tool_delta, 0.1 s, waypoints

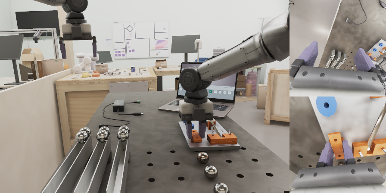R 149 272 659, 0 100 0, 100 0 0, 27. L -233 20 808, 0 100 0, 97 0 24, 94. Base. Camera 1262, -1 22 98, 100 4 0

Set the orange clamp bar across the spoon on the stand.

R500500500500500501487 B501500500
